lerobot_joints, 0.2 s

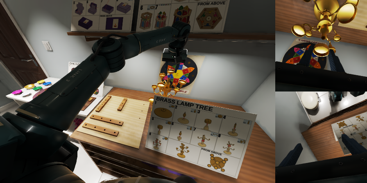R joints 157 70 -126 101 -64 115 -151, 349 -400 416, -1 0 -100, 0 100 0, 110. L joints 109 6 -96 45 -89 84 -136, 663 77 350, 37 3 -93, -10 100 -1, 43. Torso joints 412. Base. Head 25 35. Camera 109 37 557, 74 35 -57, 42 -91 0
{"right_j1.pos": 157.3, "right_j2.pos": 70.2, "right_j3.pos": -126.0, "right_j4.pos": 100.6, "right_j5.pos": -64.0, "right_j6.pos": 115.0, "right_j7.pos": -150.8, "right_grip.pos": 100, "left_j1.pos": 108.5, "left_j2.pos": 6.1, "left_j3.pos": -95.7, "left_j4.pos": 44.8, "left_j5.pos": -89.4, "left_j6.pos": 84.4, "left_j7.pos": -135.6, "left_grip.pos": 39, "t1.pos": 411.6, "forward.pos": 0.0, "left.pos": 0.0, "turn_left.pos": 0.0, "pan.pos": 25.0, "tilt.pos": 35.1}

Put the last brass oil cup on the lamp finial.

{"right_j1.pos": 157.3, "right_j2.pos": 70.2, "right_j3.pos": -126.0, "right_j4.pos": 100.6, "right_j5.pos": -64.0, "right_j6.pos": 115.0, "right_j7.pos": -150.8, "right_grip.pos": 100, "left_j1.pos": 108.5, "left_j2.pos": 6.3, "left_j3.pos": -95.8, "left_j4.pos": 45.2, "left_j5.pos": -89.4, "left_j6.pos": 84.3, "left_j7.pos": -135.4, "left_grip.pos": 30, "t1.pos": 411.7, "forward.pos": 0.0, "left.pos": 0.0, "turn_left.pos": 0.0, "pan.pos": 24.9, "tilt.pos": 35.0}
